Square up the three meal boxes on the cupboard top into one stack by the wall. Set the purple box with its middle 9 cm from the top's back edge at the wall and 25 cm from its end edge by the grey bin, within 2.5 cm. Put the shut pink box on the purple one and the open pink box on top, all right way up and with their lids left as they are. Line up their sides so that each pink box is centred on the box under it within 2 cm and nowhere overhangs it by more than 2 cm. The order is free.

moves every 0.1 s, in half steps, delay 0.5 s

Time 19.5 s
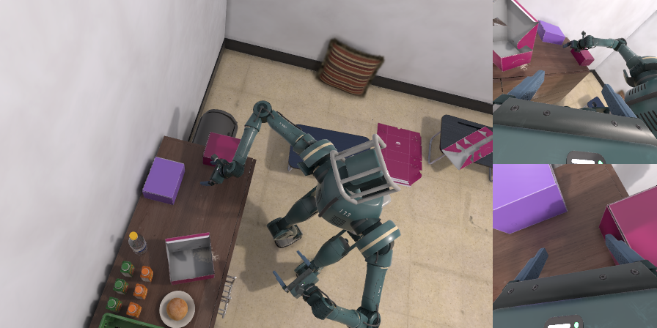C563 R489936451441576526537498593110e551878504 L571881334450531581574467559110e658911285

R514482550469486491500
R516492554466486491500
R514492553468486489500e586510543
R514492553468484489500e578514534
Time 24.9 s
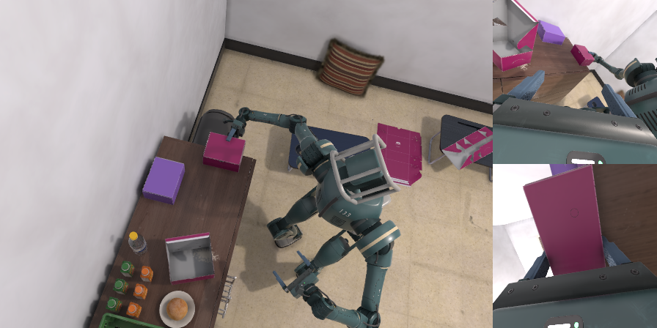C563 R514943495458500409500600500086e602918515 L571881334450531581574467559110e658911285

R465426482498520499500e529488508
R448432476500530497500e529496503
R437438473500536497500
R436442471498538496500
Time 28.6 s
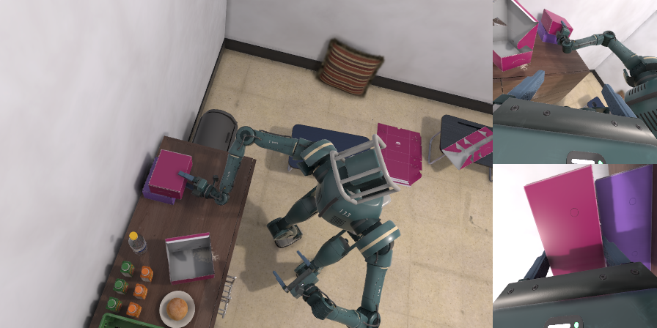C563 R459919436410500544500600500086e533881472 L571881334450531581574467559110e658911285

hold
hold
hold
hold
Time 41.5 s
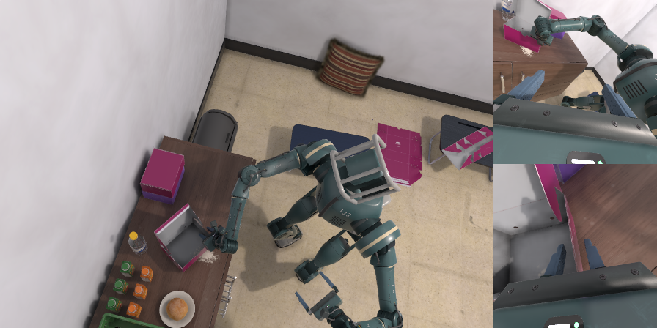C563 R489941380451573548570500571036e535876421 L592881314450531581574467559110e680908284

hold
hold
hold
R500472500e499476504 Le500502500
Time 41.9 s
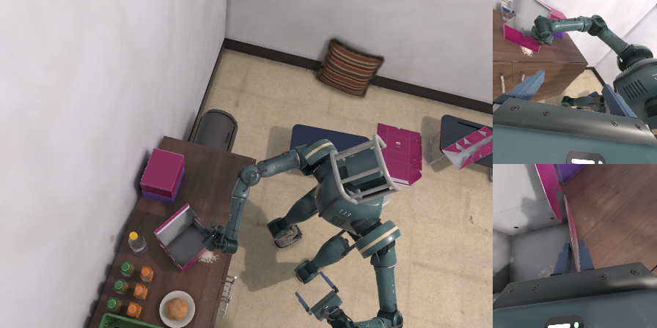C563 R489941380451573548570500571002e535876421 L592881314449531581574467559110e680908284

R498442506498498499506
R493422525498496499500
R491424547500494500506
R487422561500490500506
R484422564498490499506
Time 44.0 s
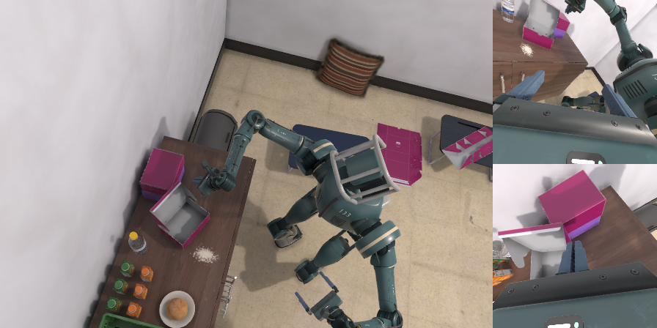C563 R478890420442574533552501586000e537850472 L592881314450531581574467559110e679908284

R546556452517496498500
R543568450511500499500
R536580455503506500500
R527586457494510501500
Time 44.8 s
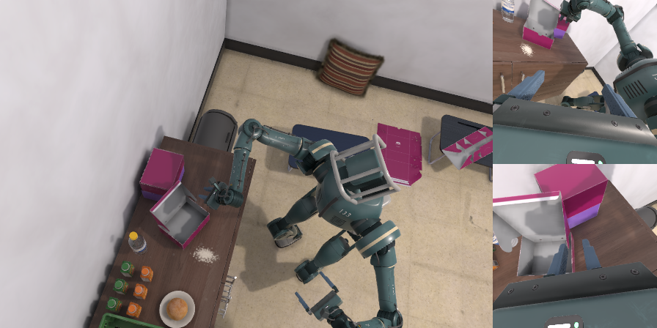C563 R488905409443571540551493586036e533853460 L592881314450531581574467559110e679908284

R508528486
R503508497498502499500
R500500500
R500500500500500500500
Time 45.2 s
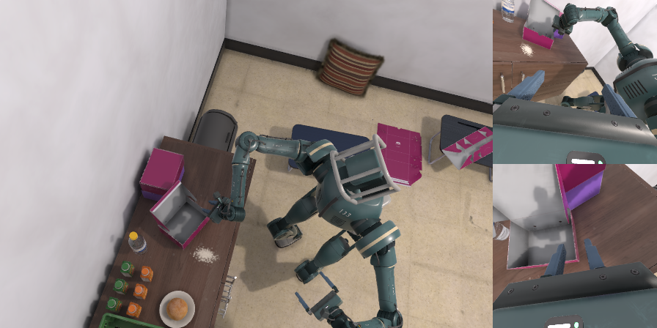C563 R492923401446573541559498581036e531861450 L592881314449531580574467559110e679908284

hold
R497502500
R487514507
R477528515
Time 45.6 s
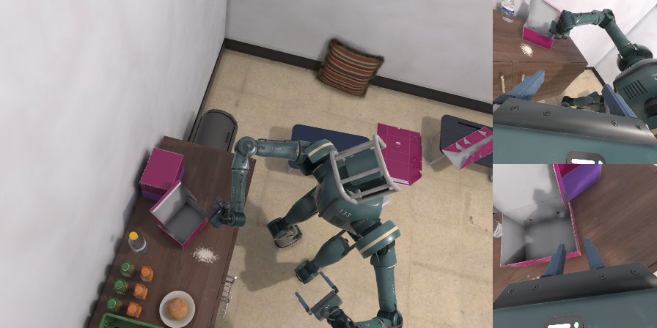C563 R493927399447574541560500580036e531863448 L592881314449531580574467559110e679908284

R474534520
R474536520
R474536520
R475536518
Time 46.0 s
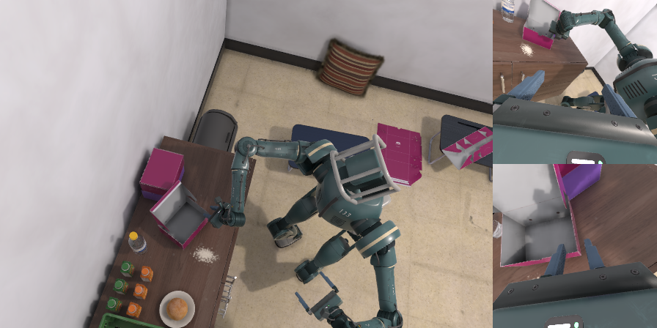C563 R491929400446574540560500580036e530864448 L592881314449531581574467559110e679908284

R476534517
R480528515
R488516508
hold
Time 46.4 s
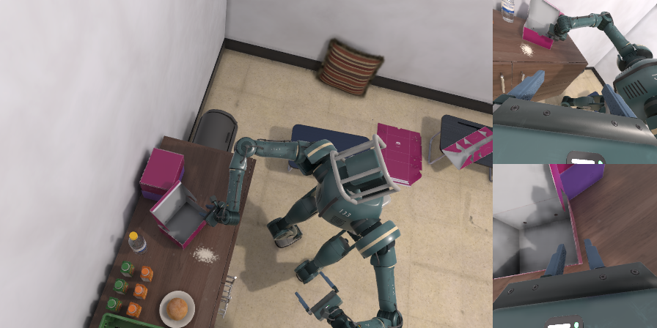C563 R486935404446574541560500580036e530868450 L592881314449531581574467559110e679908284

R500500500
hold
R500500500500500500464
hold
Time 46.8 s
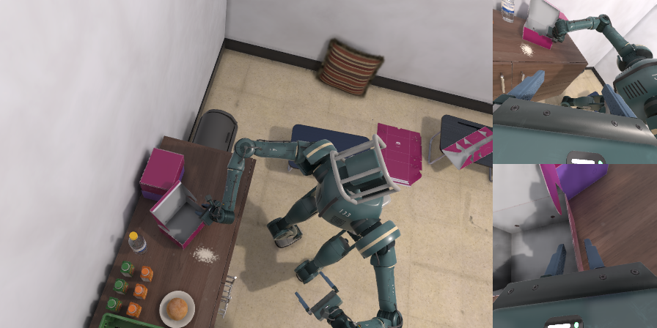C563 R482941407446574541560500580036e530871451 L592881314449531580574467559110e679908284

hold
hold
hold
hold
hold
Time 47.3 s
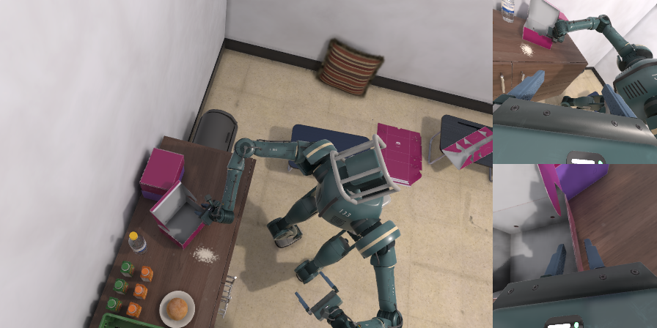C563 R482941407446574541560500580029e530871451 L592881314450531581574467559110e679908284

hold
R500468500e502478504
R500436503500498500506e503464515
R501410511500494500500e506452533
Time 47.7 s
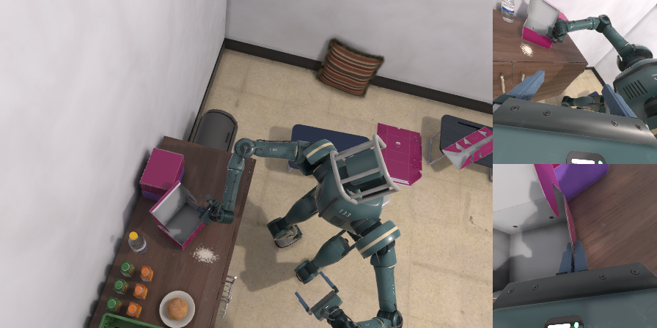C563 R482941407446574541560500580002e530871451 L592881314449531581574467559110e679908284

R504400521500490500500e511450550
R504392527500486500500e515452558
R506392528500486500500e519454559
R503394531500486500500e522456556
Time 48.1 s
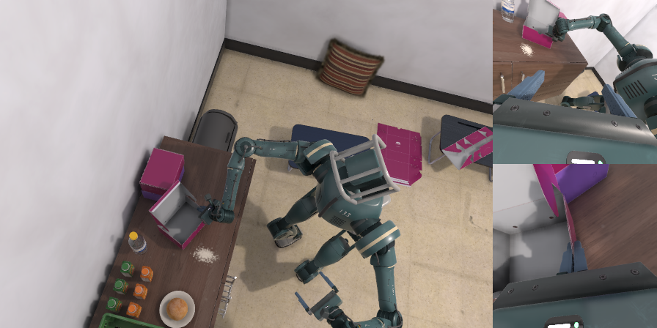C563 R482934407446574540560500580001e530867453 L592881314450531581574467559110e679908284

R498396534500484500500
R486402546502484501500
R474418558502484501500
R457438573499484502500
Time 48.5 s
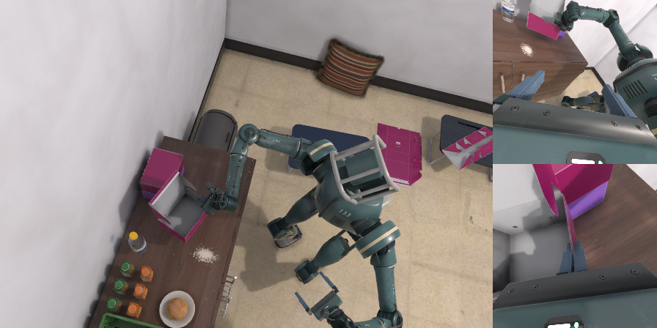C563 R483912412443574535552500586002e533856464 L592881314450531581574467559110e679908284

R445462581499486502500
R434486585499488502500
R429502584500490500500e521522548
R428512586500490500500e519520541
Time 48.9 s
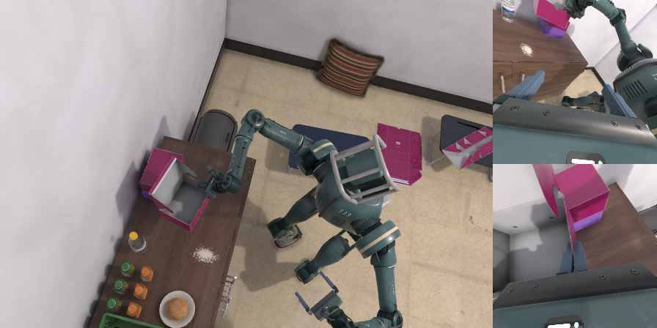C563 R481892422439574528541499591002e538851478 L592881314450531581574467559110e679908284

R428512583500490503500
R429516582500492503500
R432516579499492502500
R445512566500492500500
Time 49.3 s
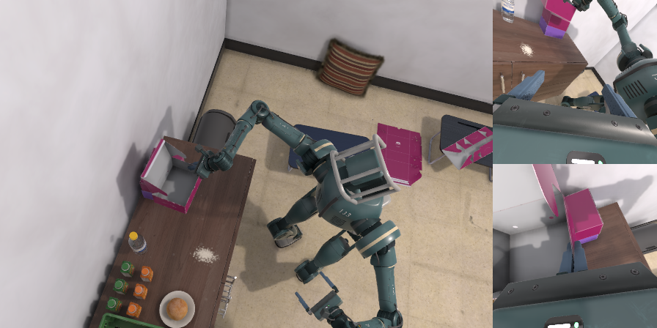C563 R468888440437575522533500595002e543855490 L592881314449531581574467559110e679908284

R458508549
R478504524500498503500
hold
hold
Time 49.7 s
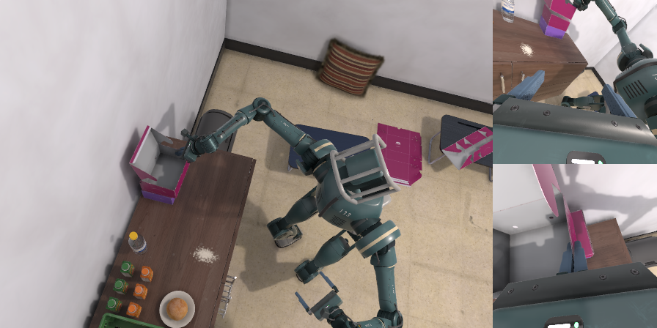C563 R453891458435574517526500597002e546860496 L592881314449531580574467559110e680908284

hold
hold
hold
hold
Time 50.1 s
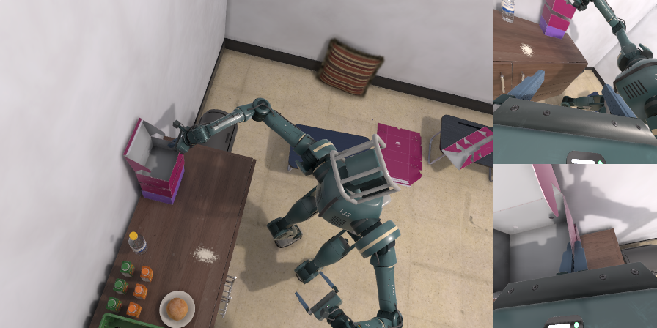C563 R447892465434574516524500597002e546861496 L592881314449531580574467559110e680908284

R500500497
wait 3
R487498503
R474498507
R467500506
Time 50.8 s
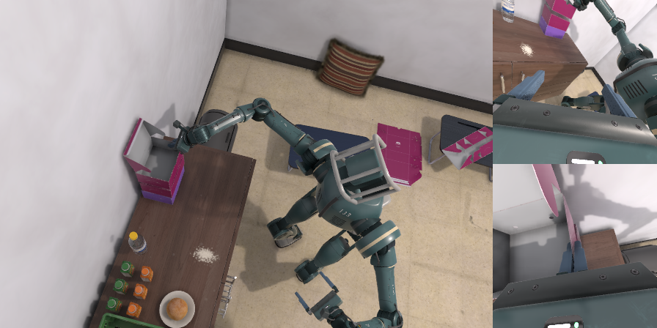C563 R447892464434574516524500597002e546861496 L592881314450531581574467559110e680908284

R469500506
R482500503
hold
hold
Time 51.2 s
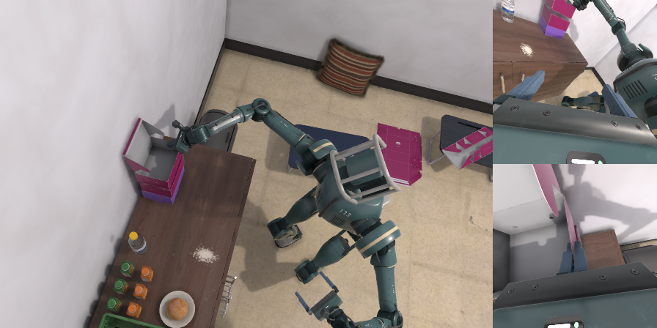C563 R444892465434574516524500597002e545861494 L592881314449531581574467559110e680908284

hold
hold
hold
R500498503
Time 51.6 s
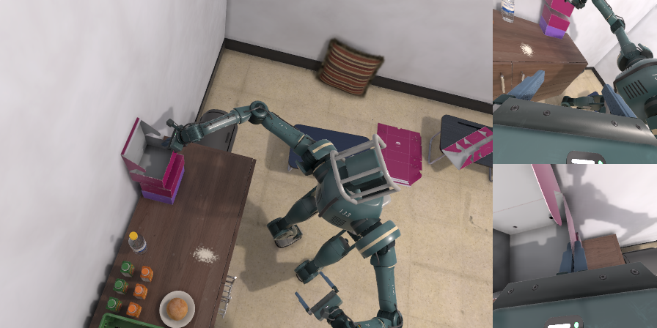C563 R441892465434574516524500597002e543860492 L592881314449531581574467559110e680908284

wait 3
R511508499
R524516499
R530520498e517502524
R528520497498500499500e512504520
R521520496e509508515
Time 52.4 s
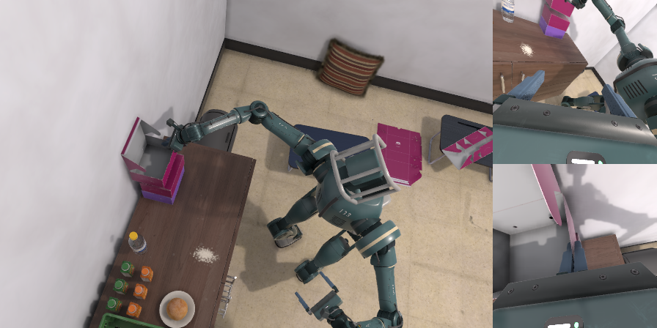C563 R441892466434574516524500597002e543860492 L592881314449531581574467559110e680908284

R511522499
R503514500
hold
hold
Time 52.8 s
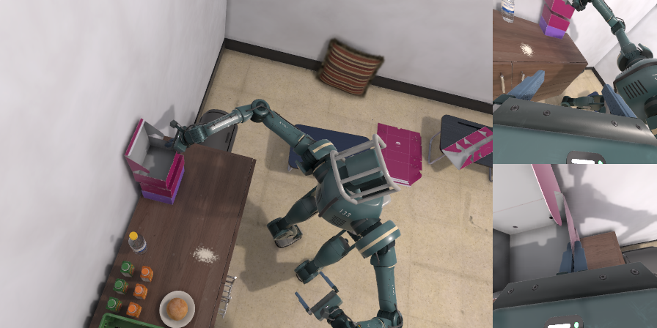C563 R446895465434574516524500597002e546862496 L592881314450531581574467559110e679908284

R500502500500500500528
hold
hold
hold
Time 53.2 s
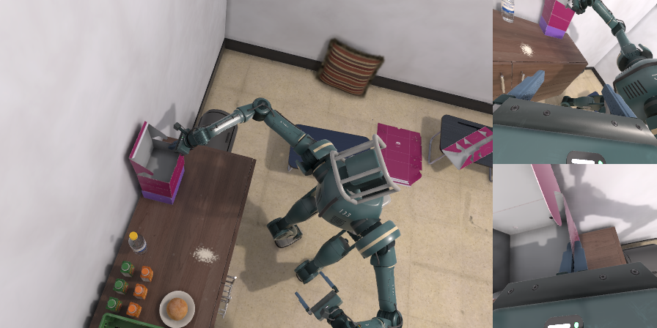C563 R447898465434574516524500597002e546863497 L592881314450531581574467559110e679908284

R500500500
hold
hold
hold
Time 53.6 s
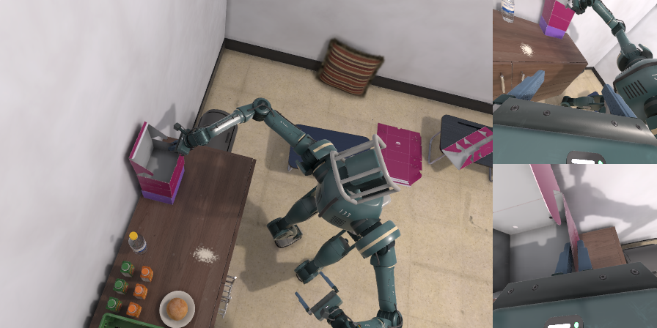C563 R447898465434574516524500597020e546863497 L592881314450531581574467559110e679908284

R518478497500500500540
R538456492500500500540
R553442489500500500540
R557440487501500498540
R567448484501500498540
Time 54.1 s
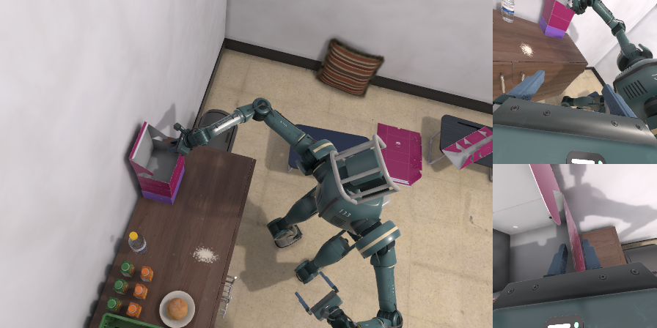C563 R447898465434574516524500597030e547863497 L592881314449531581574467559110e679908284

R578460483500500500540
R589474482500500500540
R592484482501500498532
R581492483
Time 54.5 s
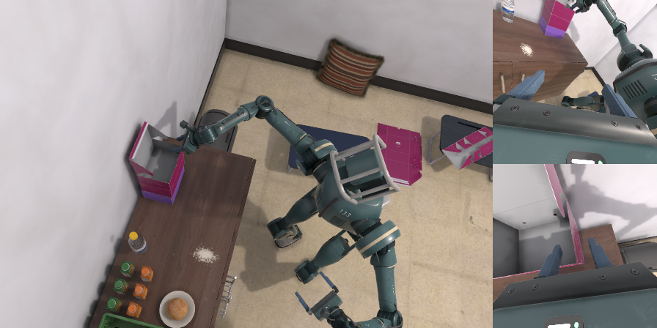C563 R457887463434574516524500597060e550862501 L592881314450531581574467559110e679908284

R558496488
R532498492
hold
hold
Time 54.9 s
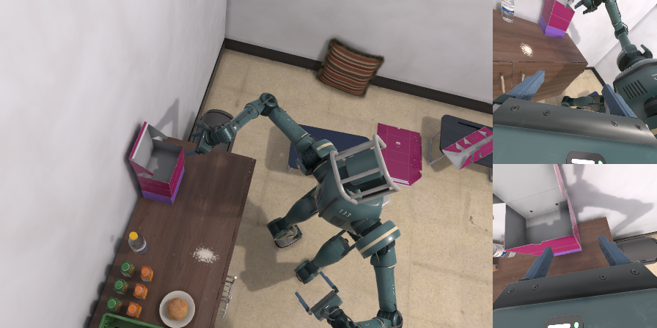C563 R475881459434574516524500597096e555864507 L592881314450531581574467559110e679908284

hold
hold
hold
hold
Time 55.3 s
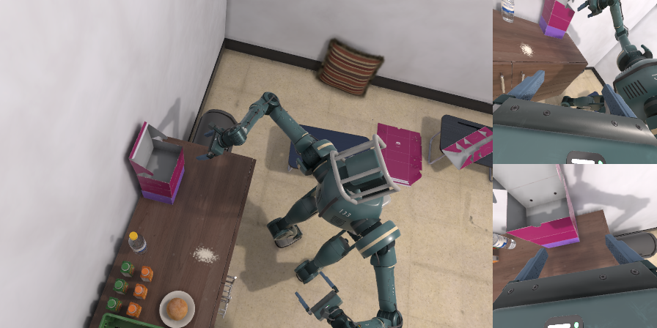C563 R483880457435574516524500597110e556866508 L592881314450531581574467559110e679908284

R498502499
hold
hold
hold
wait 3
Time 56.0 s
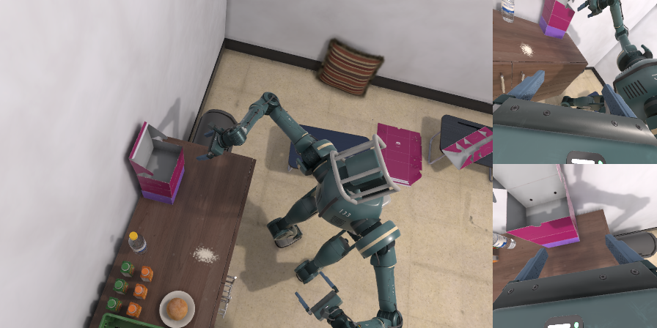C563 R483880457435574516524500597110e556865508 L592881314450531581574467559110e679908284

hold
hold
hold
hold
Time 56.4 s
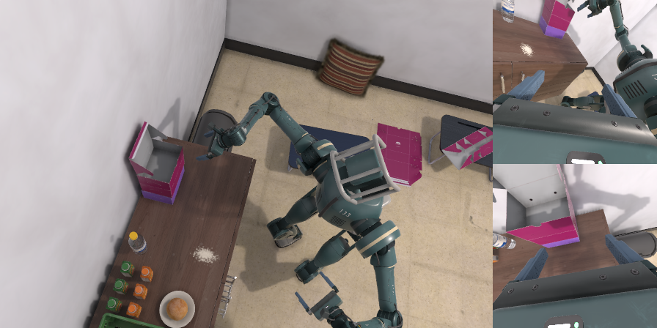C563 R483880457435574516524500597110e556865508 L592881314450531581574467559110e679908284

hold
hold
hold
hold
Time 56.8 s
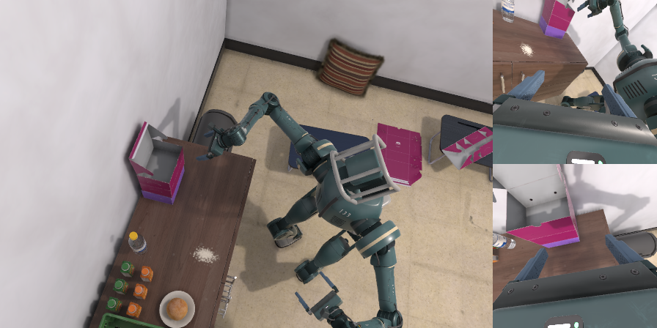C563 R483880457435574516524500597110e556865508 L592881314449531581574467559110e679908284

done
